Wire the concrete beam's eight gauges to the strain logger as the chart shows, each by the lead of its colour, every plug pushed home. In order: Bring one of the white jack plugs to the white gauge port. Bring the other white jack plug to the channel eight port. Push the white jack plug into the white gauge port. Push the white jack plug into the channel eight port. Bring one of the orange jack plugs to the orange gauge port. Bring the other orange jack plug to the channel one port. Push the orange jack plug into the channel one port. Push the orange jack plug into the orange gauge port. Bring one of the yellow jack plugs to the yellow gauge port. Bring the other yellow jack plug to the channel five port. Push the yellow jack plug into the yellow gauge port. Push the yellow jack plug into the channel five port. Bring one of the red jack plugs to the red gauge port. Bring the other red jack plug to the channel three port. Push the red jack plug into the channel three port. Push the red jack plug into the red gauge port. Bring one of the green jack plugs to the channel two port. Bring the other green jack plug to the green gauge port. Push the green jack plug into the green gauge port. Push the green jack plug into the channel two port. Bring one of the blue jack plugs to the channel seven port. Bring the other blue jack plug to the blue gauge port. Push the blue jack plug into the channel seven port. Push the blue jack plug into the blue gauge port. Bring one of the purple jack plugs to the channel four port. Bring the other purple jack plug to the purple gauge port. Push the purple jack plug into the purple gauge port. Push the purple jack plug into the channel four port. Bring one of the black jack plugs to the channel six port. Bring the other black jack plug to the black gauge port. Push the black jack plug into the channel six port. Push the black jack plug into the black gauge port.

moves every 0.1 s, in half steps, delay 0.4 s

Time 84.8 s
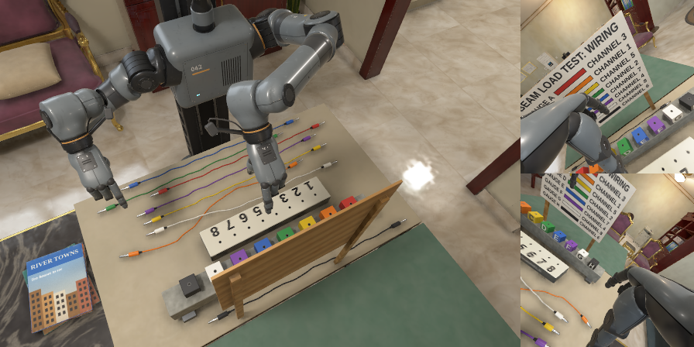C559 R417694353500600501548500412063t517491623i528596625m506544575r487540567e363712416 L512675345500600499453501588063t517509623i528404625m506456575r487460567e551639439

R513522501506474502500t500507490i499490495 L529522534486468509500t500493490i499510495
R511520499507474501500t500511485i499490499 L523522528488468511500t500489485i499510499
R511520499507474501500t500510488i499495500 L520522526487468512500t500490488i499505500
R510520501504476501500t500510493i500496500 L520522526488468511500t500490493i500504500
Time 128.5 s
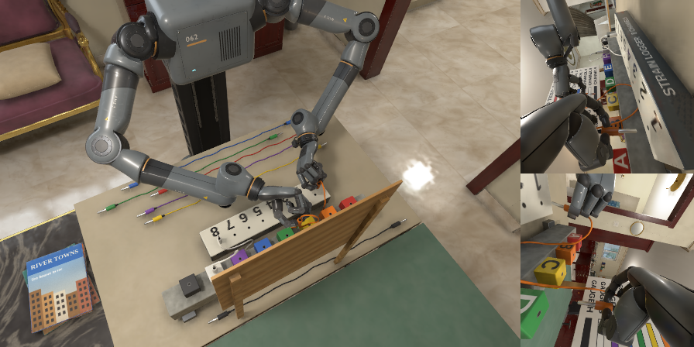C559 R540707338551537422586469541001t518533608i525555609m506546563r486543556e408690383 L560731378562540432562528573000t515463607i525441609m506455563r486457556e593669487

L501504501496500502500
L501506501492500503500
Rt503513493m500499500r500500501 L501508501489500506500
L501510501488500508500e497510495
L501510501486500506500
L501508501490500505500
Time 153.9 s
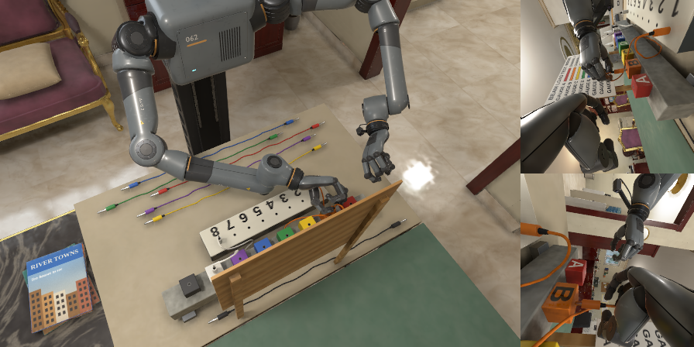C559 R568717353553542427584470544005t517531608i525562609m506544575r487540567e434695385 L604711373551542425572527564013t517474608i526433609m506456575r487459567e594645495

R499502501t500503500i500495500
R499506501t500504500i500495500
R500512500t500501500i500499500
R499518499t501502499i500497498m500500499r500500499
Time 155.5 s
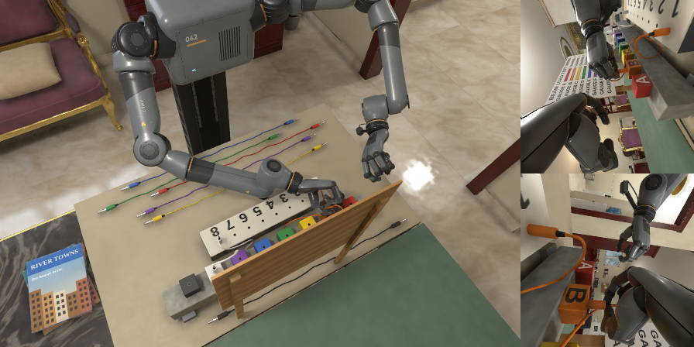C559 R568722353554541427584470545000t516537607i524553609m506544568r487540560e435700389 L604711374551542425572527564013t517474608i526433609m506456575r487459567e594645495

R496514499
hold
R497518497m500500499r500501499
R497522497
R496524499
R497526497
hold
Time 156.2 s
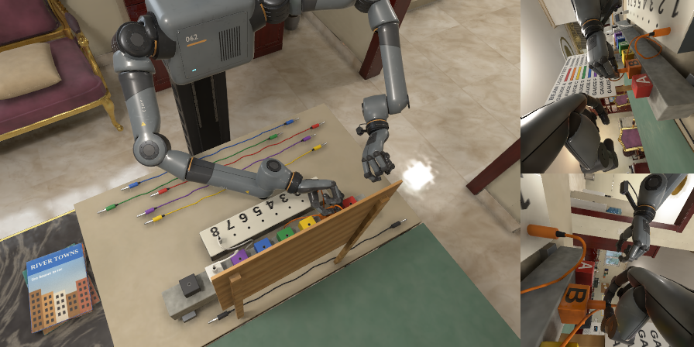C559 R568722353554541427584470545000t516537608i524553609m506545564r487541557e435701389 L604711374551542425572527564013t517474608i526433609m506456575r487459567e594645495

hold
R496522496 L496502504503500500500
R496518496 L489502512506498500500
R497512497 L481500521510496498500
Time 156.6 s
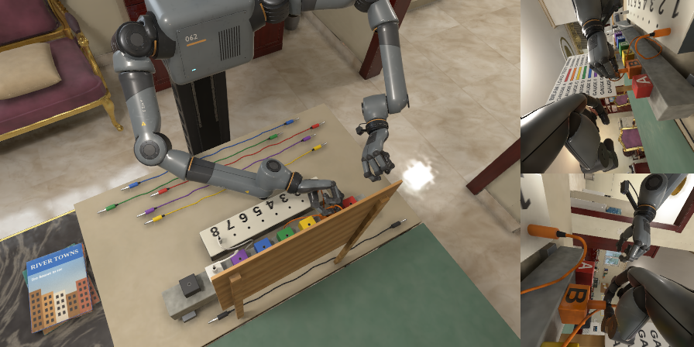C559 R569722353554541427584469545000t515537607i524553609m506545563r486542556e435701390 L604711374551542425572527564013t517474608i526433609m506456575r487459567e594645495

R497508497 L475502528515496498500
R496502499t502502499i500498498m500499503r500500502 L472504534521496497500
R496498499t502495500i501507499m500500506r500498506 L470506537525496498500
R493494505t501490500i501513499m500498508r500499507 L471510536528496501500
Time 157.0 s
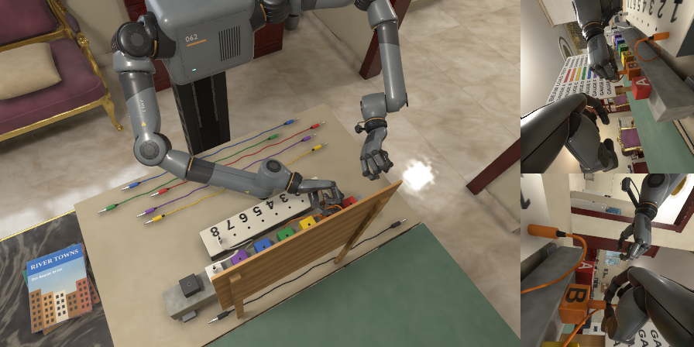C559 R568722353554541427584469545000t515537607i524553609m506545563r486542556e435701389 L603711376552543426571526565013t517474608i526433609m506456575r487459567e594644497

R487490512t500489501i501513500m500499508r500500507 L469512534528498501500
R473486521500496503500i501508501m500500506r500499505 L469512534528500501500
R461486526500492506500t500497500r500499503 L472514534530502502500
R448486529502486507500 L472516531529504504500
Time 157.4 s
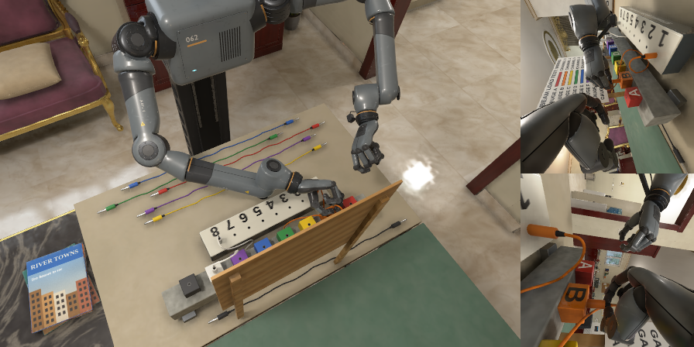C559 R568722353554542427584470545000t517536607i525555609m506544566r487542559e434699387 L597712383555553435569514571013t517474608i526433609m506456575r487459567e593642504

R439488529502482510500i500499500 L472516531530506505500
R439490524502476513500 L475516531529508507500
R443494516502472515500 L476516530527510505500
R447496509503470518500 L476518530526512507500
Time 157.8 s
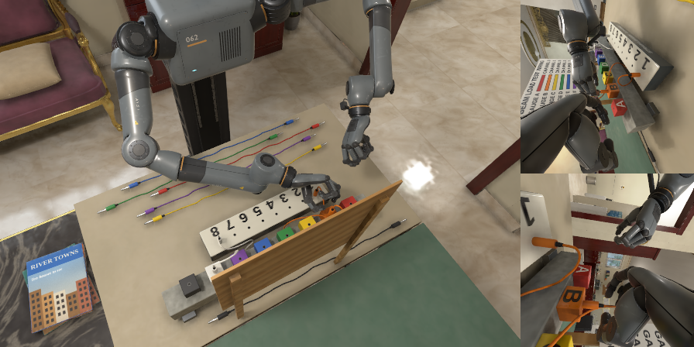C559 R561719358556544429583472548013t517526608i526567609m506544575r487540566e424691382 L590716392554568450570497572013t517474608i526433609m506456575r487459567e592639509

R449498506503470521500 L478518528526512507500
R451500504503468521500 L480518528526514507500
R449502503501468520500 L482518527526516507500
R449502503500470521500 L480518525523516507500
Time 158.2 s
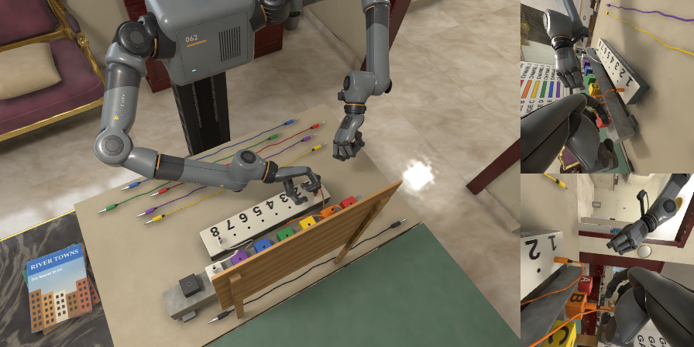C559 R549718363562549439577478560013t517526608i526566609m506544575r487540566e414683378 L585720399549578461574487566013t517474608i526433609m506456575r487459567e592639509

R448504502500470521500 L480518525523518507500
R445504502501470523500 L483518525523518507500
R445506502500470524500 L484518524522518506500
R443506501497472524500 L483518522522520506500
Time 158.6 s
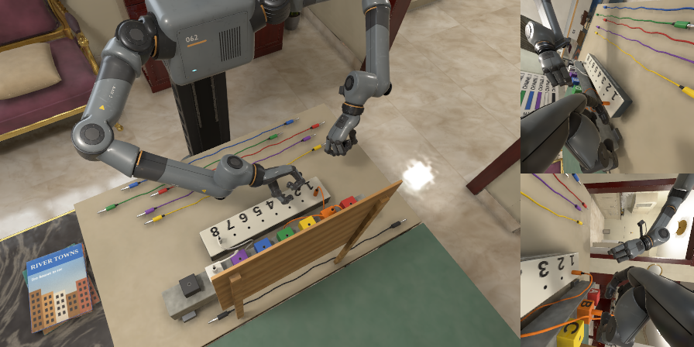C559 R537719365566560456561490578013t517526608i526566609m506544575r487540566e406667375 L580724406540588474582478553013t517474608i526433609m506456575r487459567e592640507

R442508502497472524500 L483518522522520506500
R442510502497472524500 L484518521520520504500
R441510501496474526500 L486518519520522504500
R438510501496474529500 L484518518520522504500
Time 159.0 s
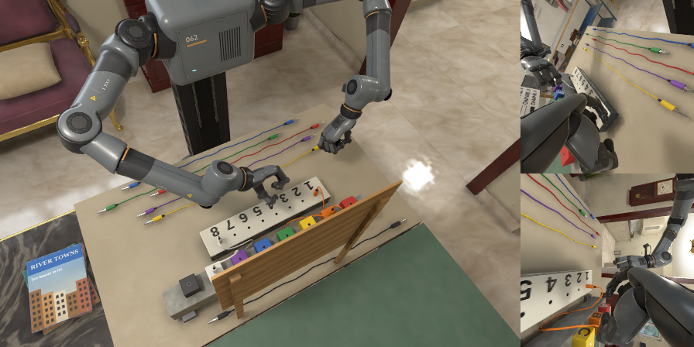C559 R526720366564570468546498589013t517526608i526566609m506544575r487540566e404660375 L576728411534593482589475539013t517474608i526433609m506456575r487459567e593642505

R436512500496474529500 L486518519520522504500
R435514501495476530500 L487518518519522503500
R431516503495478530500 L484518518519524503500
R429518501493480529500 L485518516519524503500
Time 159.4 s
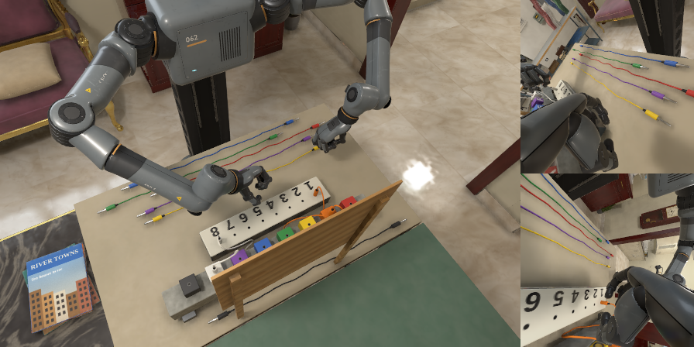C559 R511723367555581479524509597013t517526608i526566609m506544575r487540566e402651375 L572733417527596493595474517013t517474608i526433609m506456575r487459567e594645498

R428518500493480532500 L487518515517524502500
R426520502494482534500 L488518516517524502500
R422524500494484534500 L488518516517524502500
R422526500494488534500 L488520513517524499500
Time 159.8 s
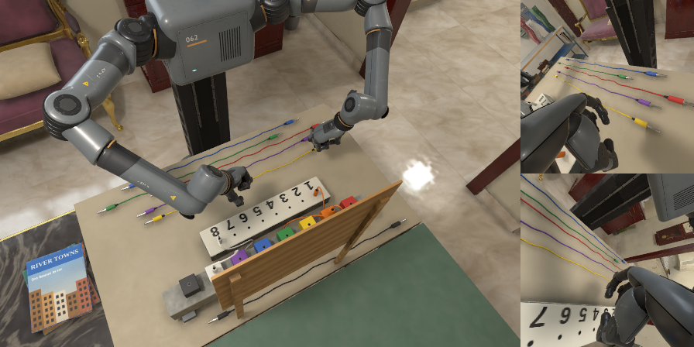C559 R496726367540590484504516599013t517526608i526566609m506544575r487540566e401646375 L569737421524597503597476496013t517474608i526433609m506456575r487459567e594648491

R421528502495490536500 L488520513517524499500
R419530501495492536500 L488520513516524500500
R421534499497494537500 L489520512516524500500
R421538499498498538500e515498495 L489520512517526499500
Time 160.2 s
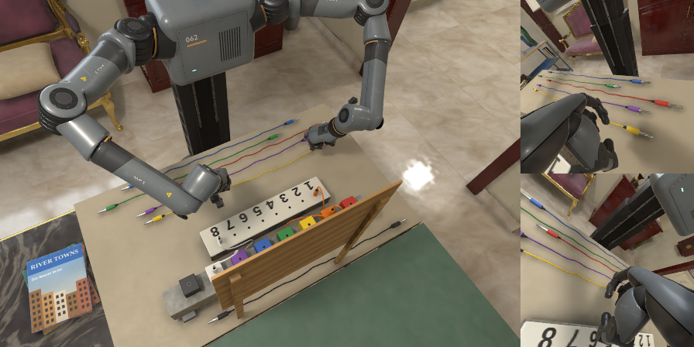C559 R478731367520596483487520597013t517526608i526566609m506544575r487540566e400643376 L566741425524596511595479475013t517474608i526433609m506456575r487459567e594652483

R422542498499502537500 L491522510515526498500
R425548497501506535500 L489526509514526499500
R429556499502506534500 L491530510514524499500
R442556499502506528500 L492530509513522498500
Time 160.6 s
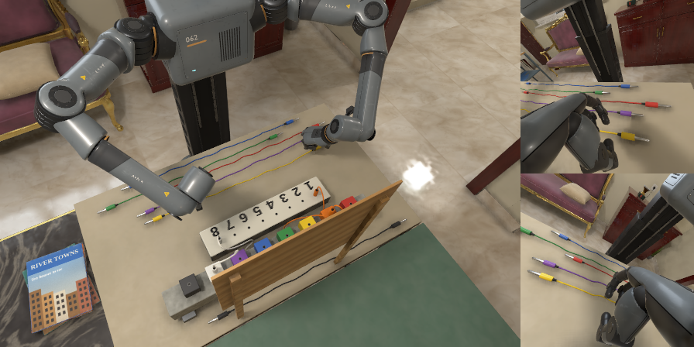C559 R460738367496598480477519596013t517526608i526566609m506544575r487540566e401643376 L564745428527595518588483456013t517474608i526433609m506456575r487459567e592655475

R453550499503506521500 L493528507510520498500
R467538501504504514500 L495522506508514499500
R479528500501504508500 L496514504506508500500
R492514501499502504500 L497506503501504499500
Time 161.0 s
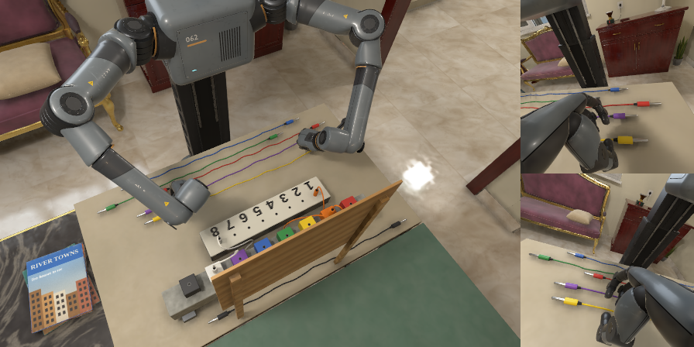C559 R443749367470594481477512596013t517526608i526566609m506544575r487540566e405648374 L562751430531592523578489438013t517474608i526433609m506456575r487459567e589660467

R497504500 L499502501
L500500500500500500500
L500500500
hold
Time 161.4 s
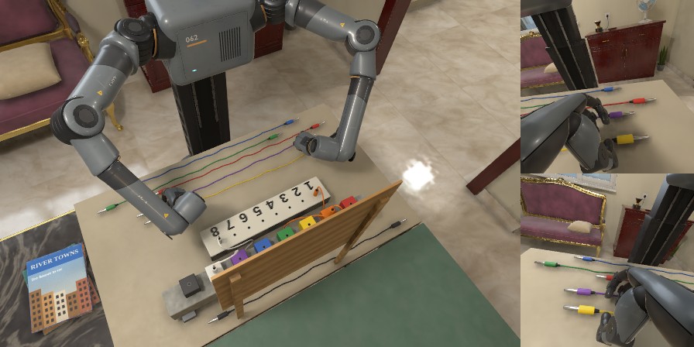C559 R437756366461591483479509597013t517526608i526566609m506544575r487540566e407652373 L561755431534591524572492431013t517474608i526433609m506456575r487459567e587662464

R494504498 L506504502
R486508495 L513510506500502500500
R475516492500498500500 L519518509
R472520489 L520522510
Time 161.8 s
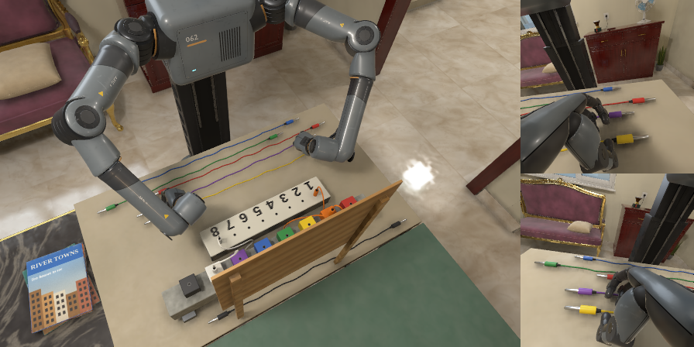C559 R436757366461590483479509597013t517526608i526566609m506544575r487540566e407652373 L561755431535591524571491430013t517474608i526433609m506456575r487459567e587663464

R480522490 L517522507
R487522494 L510520504
R494516498 L504516501
R497510500 L500508500
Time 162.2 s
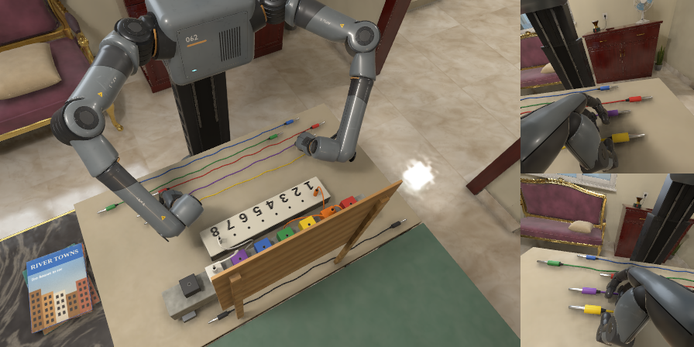C559 R433759365461590483478509597013t517526608i526566609m506544575r487540566e406653374 L563758433535591524571492430013t517474608i526433609m506456575r487459567e588663465

L500504500
Ri500501500
R499504499
Rt500503500i500498500 Lt500498500i500503500
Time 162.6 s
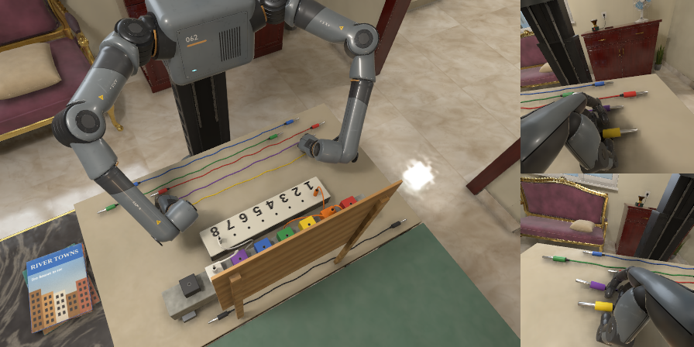C559 R430763364461590483478509597013t517526608i526566609m506544575r487540566e406655374 L566762434535591524571492430013t517474608i526433609m506456575r487459567e587665465

Rt500505500i500496500 Lt500496500i500505500
hold
Rt500503500i500496500 Lt500497500i500505500
Ri500496500 Li500505500
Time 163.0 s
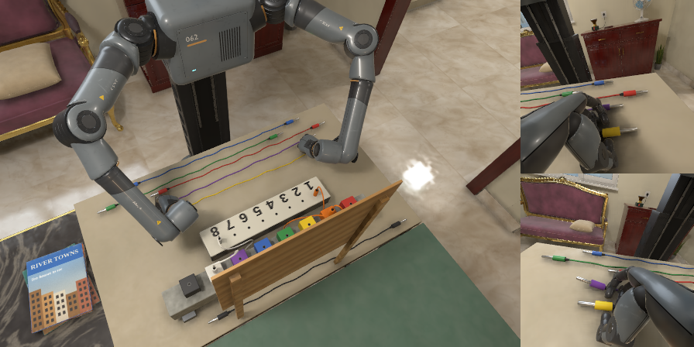C559 R430763364461590483478508597013t517526608i526566608m506544575r487540566e406656374 L566762434535591524571491430013t517474607i526433609m506456575r487459567e587666465

Rt500501500i500496500 Lt500498500i500505500
Rt500502500i500496500 Lt500498500i500505500
Ri500496500 Lt499497500i500501500
Rt500499500i500500501 Lt500499500i500502499
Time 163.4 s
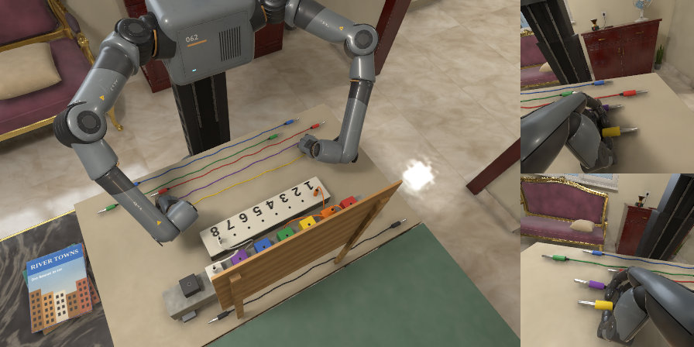C559 R430763364461590483478509597006t517530607i525562608m506544575r487540566e406656374 L566762434535591524571491430007t518470607i525438609m506456575r487459567e587666465

R499502501t500502500i500498499m500500499 Lt500496499i500505498m500500498r500500498
Rt500505499i499495498m500500497r500500497 Lt500494498i499507497m500500497r500500497
Rt500506498i499494497 Lm500500497
Rt500506498m500500497r500500497 Li499506497m500500497r500500497
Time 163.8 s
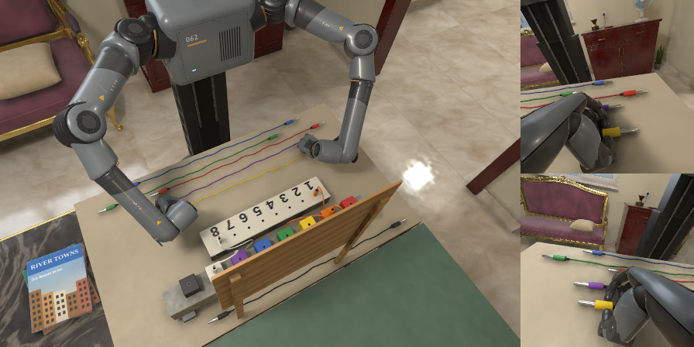C559 R430763364461590483478509597003t518531607i525558609m506544575r487540566e406656374 L566762434535591524571491430003t518469607i525443609m506456575r487459567e587666465

Rt501506498m500500497r500500497 Lt501494498m500500497r500500497
Rm500500497r500500497 Lm500500497r500500497
Ri500495497m500500497r500500497 Li500506497m500500497r500500497
Rt501506498m500500497r500500497
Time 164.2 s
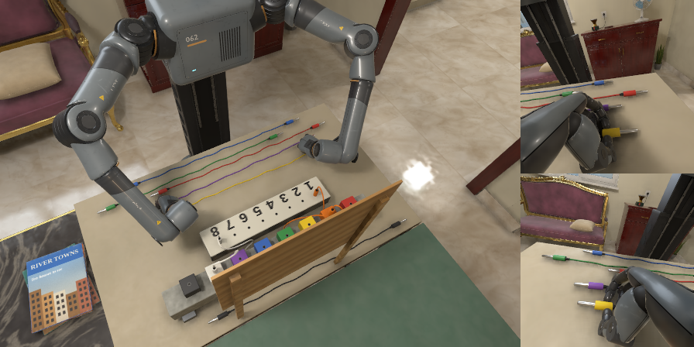C559 R430764364461590483478509597002t517532607i525556608m506544572r487540564e406656374 L566762434535591524571491430002t517468607i525444609m506456572r487459564e587666465

Rt501509497i499492496m500500497 L499500501t501491497i499509495m500500497r500499497
R499498501t502516493i499486491m500500497r500501499 L499498501t502484493i499515491m500499498r500499498
R500492503t504523488i499480485r500501499 L500494500t503479490i498519487m500499498
R504480501500502497500i498481486m500501498r500501499 L498482496t504483492i499515490m500499498r500499498
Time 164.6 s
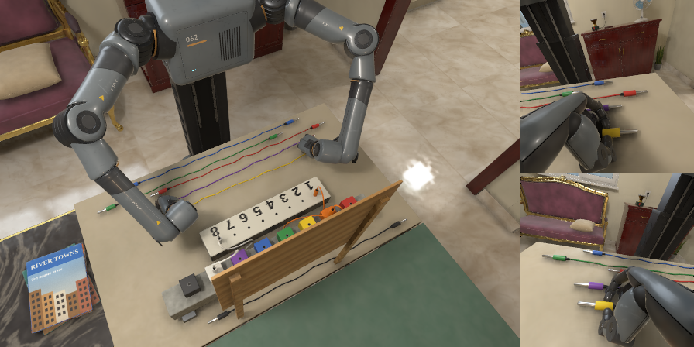C559 R430764364461590483478509597001t517532607i525556608m506544568r487540560e406656374 L566762434535591524571491430001t517468607i525444609m506456568r487459560e587666465

R508464499498504496500t505518492i499484490m500501498r500501498 L497466492497498500500t504487495i499512493m500500497
R513450501497508492500t504513494i499488493m500500497r500501498 L494450486494496500500t504488495i499511494m500500498
R517442502494512486500t504510496i499489495m500500498r500501498 L490438481493492499500
R521440503492516482500t504511495i499489494r500501499 L487430472489486498500
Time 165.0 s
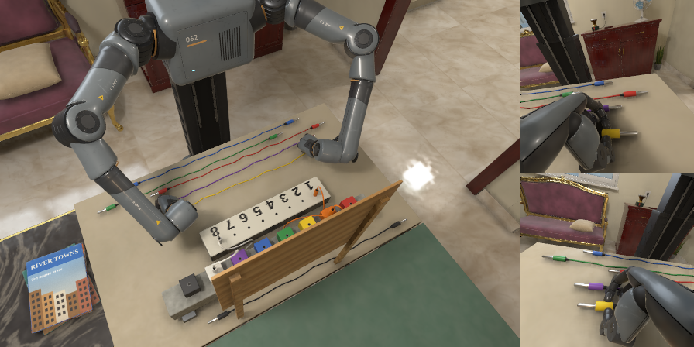C559 R430762364461591483478509597000t515534606i525555608m506544565r487541558e405654374 L566761434535591524571491430000t515467607i525446609m506455565r487458558e588665465

R523442501490520478500m500501500 L486426464484482500500
R525446498490522475500 L488426460479480500500
R524454497491524474500e456468528 L487432457476478500500
R525456496490524472500m500500501e457472531 L489436455475478502500
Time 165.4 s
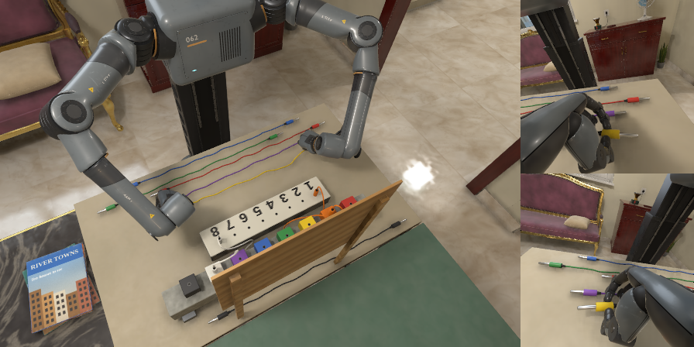C559 R434751364467593482486514598000t515534607i525556609m506545562r486543556e397647377 L564750430534592521574488434000t515467607i525446609m506455563r486458556e590658468

R527456497489524474500t504512495i499488493 L489440453473478503500
R528458498489524474500t504511495i499489493 L489444453473480503500
R530460497489524474500 L489448453473480503500
R531460495489524474500t504512494i499488493 L490450451470480503500
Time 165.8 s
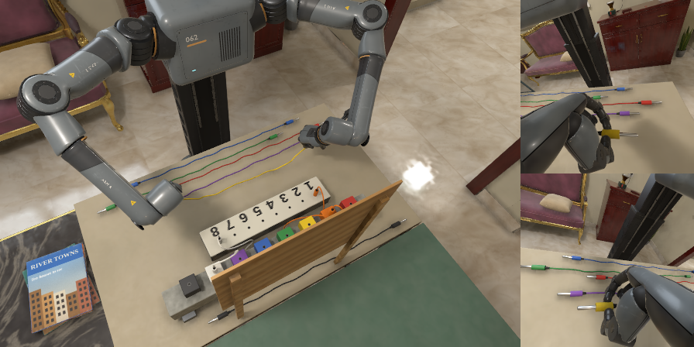C559 R439742364480596480504521598000t515534607i525556609m506546562r486543556e389641382 L562736422532594512582479447000t515467607i525446609m506455563r486458556e591652472

R531462495489522474500t504511495i499489494 L490454451470482503500
R534464495490522472500 L490456451471484506500
R534466495490524472500t504512494i499488493 L491458452471484506500t504487494i499513492
R535464496489524474500 L490460451469484505500
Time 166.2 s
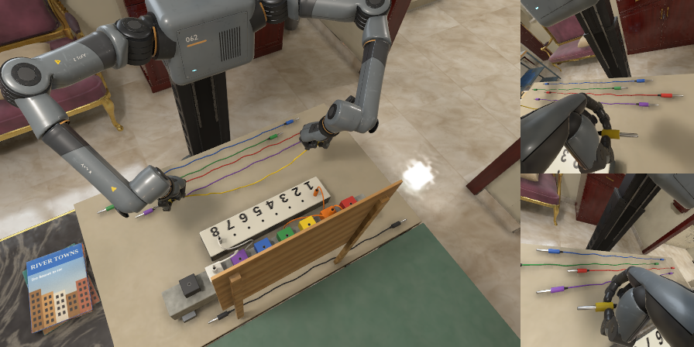C559 R447731363497596473529527592000t515534607i525556609m506545563r486543556e378636391 L559722409529595496590471468000t515467607i525446609m506455563r486458556e592645478

R535466496489524474500t505515493i499486491 L491462452471484506500i499512493
R538468493490524472500t506517491i499484489 L491466452469484508500t505485493i499513491e501490514
R538470493490524472500t506519489i499482487 L491468452469486508500t505486494i499513492r500499500
R538472493489522474500t506522488i498480486 L491470452469486508500t505486493
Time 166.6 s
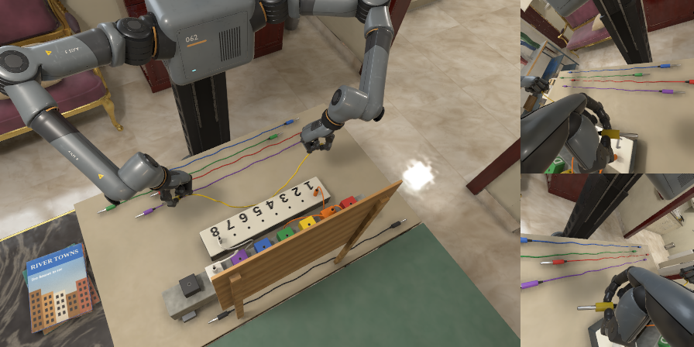C559 R455723361510593464550526582000t515534607i525556609m506545563r486543556e372635397 L556712398528594478594469487000t514467607i525446609m506455563r486458556e593643481

R541474493489522474500t507524486i499479484 L490472454471484509500t506483492i499516490
R542474492487524472500 L490476454469484510500t506481490i499517488
R544476493487524472500 L491478452468486509500t506479489i498519486
R545478494489524474500t509522487 L493480454469486510500t507477487i499521484
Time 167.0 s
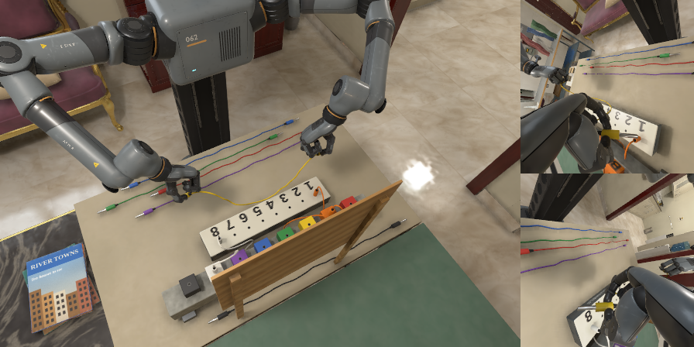C559 R463717360520587456567521571000t514534607i525555609m506545563r486543556e369634401 L555705388527589463596472502000t514467607i525446609m506455563r486457556e593642483

R546480493489524474500 L491482452469486510500t507476486i498522483
R548484491487522472500 L491488452469486510500t508476486
R550488491487522472500 L491492452469486510500
R550494491489524474500 L493494451469486510500
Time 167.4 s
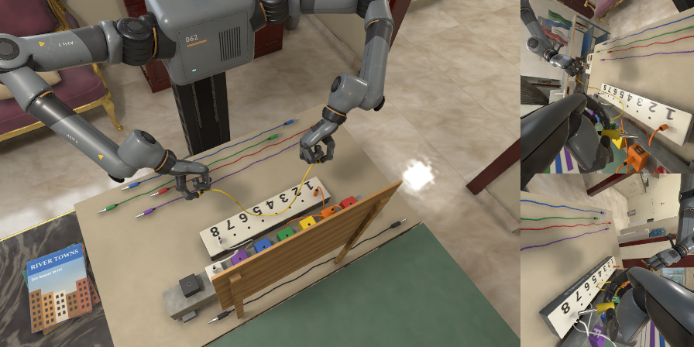C559 R472711358527578444582512556000t512536606i525555609m506545563r486543556e368634403 L553700377526581447596481519000t514467607i525446609m506455563r486457556e593643484

R550498491489524474500 L494500452471486512500
R549506490487524475500e541518451 L494506455471486512500
R549514490487522475500e551526446 L493512456471488512500
R545522489486522474500e556540446 L493518459471488512500
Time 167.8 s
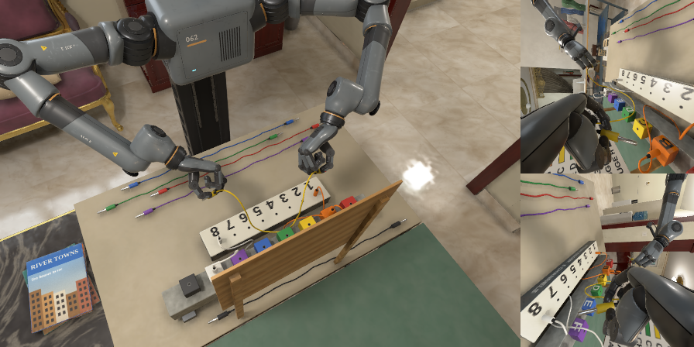C559 R484706355531566431593496538000t512536606i525555609m506545563r486543556e371636397 L551695364527567431594497534000t511465607i524447609m506455563r486457556e593647482

R542530489487524472500e562548445 L495524461471486514500
R536540489489522477500e564560452 L495534463474488511500
R532552491489520479500e561570458 L495546466478490510500
R525556493492514482500e555568471 L498552472483492507500
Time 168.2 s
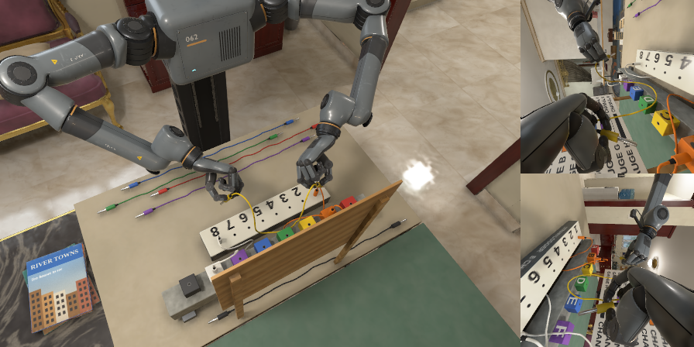C559 R493707353529555422596482523000t512536606i525555609m506545563r486543556e379639389 L550696355529556422590512541000t511465607i524447609m506455563r486457556e593651479

R521554494494510486500e547556480 L499548477488494505500t511479488i498520483
R514542496495506493500 L499540486t511481490i499519486
R507530498t510520488i499480485 L499528492t511483491i499517487
R501518499t510520489i499481486 L500518497t510487494i499513491m500499499r500500499
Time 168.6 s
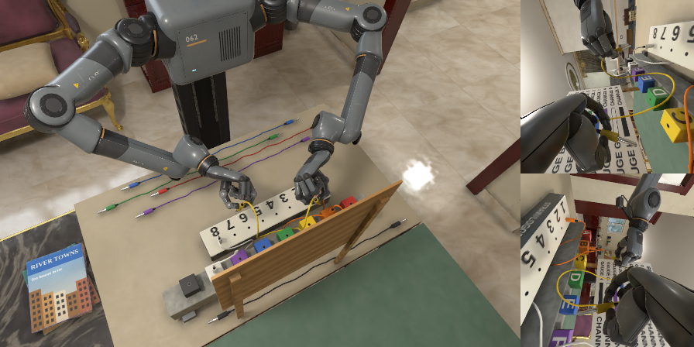C559 R502716350524543413593464508000t512536606i525555609m506545563r486543556e394655378 L549704345532542415584529546000t511465607i524447609m506455563r486457556e590659470

Rt509516492i499484489m500500499 Lt509489495i499511492
Rt509511494i499488492m500500498r500501499
Rt508510495i499489493m500500499 Lm500500501
Rr500500501
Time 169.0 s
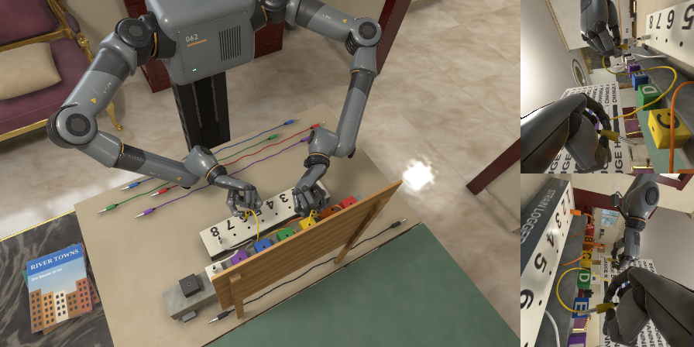C559 R504725349523539411592460506000t512536607i525555609m506545563r486543556e399661376 L549712342533539414583533546000t512466607i525446609m506455563r486457556e588664467

Rm500500501
hold
hold
hold
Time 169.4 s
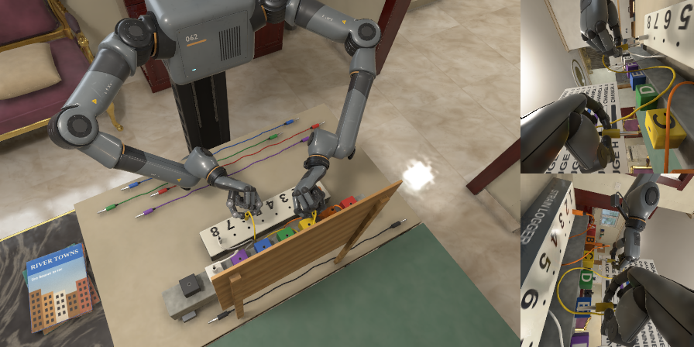C559 R504725349523539411592460506000t516534607i525555609m506545562r486544555e399661376 L549712342533539414583532546001t516467608i525446609m506454563r486457555e588664467

L499504499497500503500
L497510500495500506500
L497512500495500506500
L500512500495500506500
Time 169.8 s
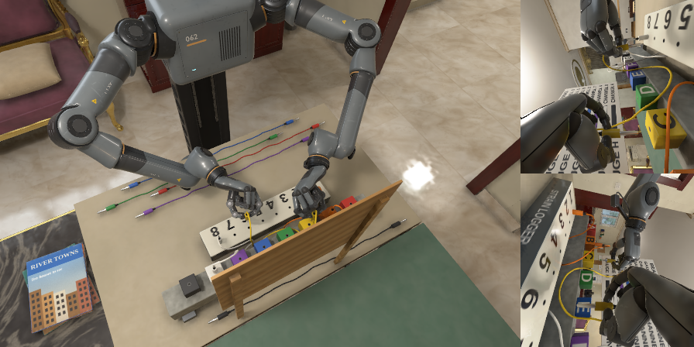C559 R504725349523539411592460506001t516533607i525555609m506545563r486543557e399661376 L549712342533539414583532546001t516467608i525446609m506454563r486457555e588664467

hold
L499502501
hold
hold
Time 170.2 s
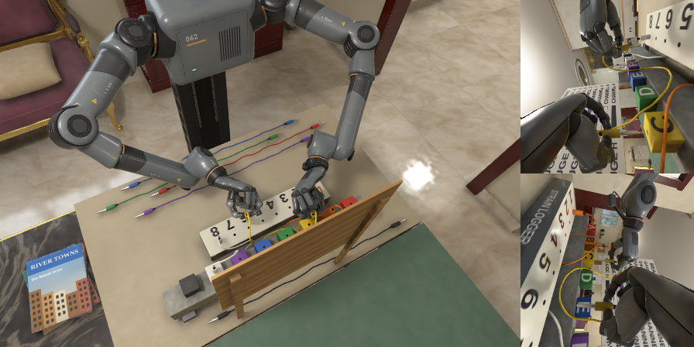C559 R504725349523539411592460506001t516533607i525555609m506545563r486543557e399661376 L548714342531538413582536545001t516468608i525446609m506454563r486457555e588666466

L500500500499498499500
L500502500
L500506500
L501510501501500499500
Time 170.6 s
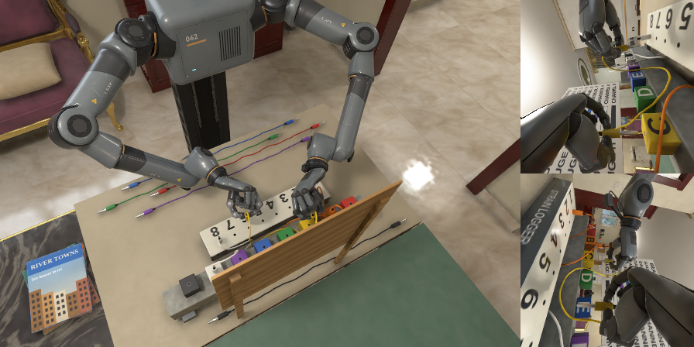C559 R504725349523539411592460506001t516533607i525555609m506545563r486543557e399661376 L548715342531537412581538545001t516468608i525446609m506454563r486457555e588666466

L500516503
L499518501t503487494r500500501
L500518500
L500518500
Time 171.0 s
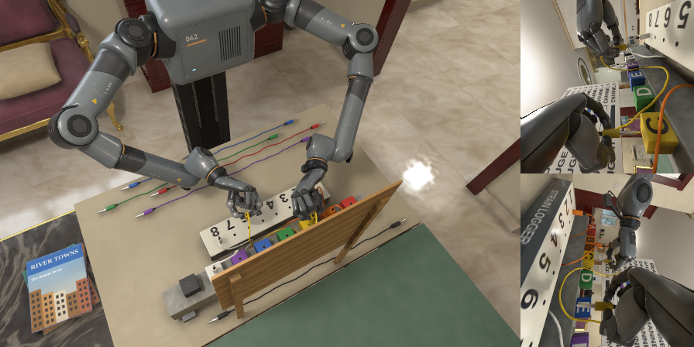C559 R504725349523539411592460506001t516533607i525555609m506545563r486543557e399661376 L548716342532536412581538545001t516468608i525446609m506454563r486457555e587667466

Rt503512494 L500518500499500501500
L501518501t505487494i499513492
L501520501t506484493i499515490
L503518500500500500500t506482491i499517488
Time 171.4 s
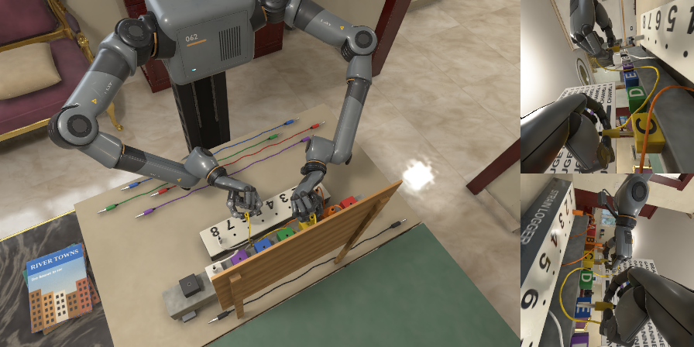C559 R504725349523539411592460506001t516533607i525555609m506545563r486543557e399661376 L548720342532536412581537545001t515467608i525446609m506454563r486457556e587669465

Lt506480489i499519486
L501510501501500501500t507478488i499521484
Lt507476486i498522482
hold
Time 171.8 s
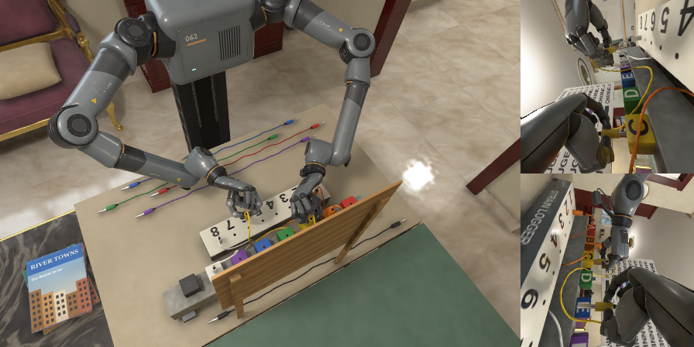C559 R504725349523539411592460506000t515533607i525555609m506545563r486543557e399661376 L548722342532536412581539545000t515467607i525446609m506454563r486457556e586671465

Lt506482490i499518487
Lt502494498i499507497
L501506501t500501500i500500501
L501504501t500502500i500499500
L503500500t501502499i500498499
L501494499503502497500t501502500i500498499
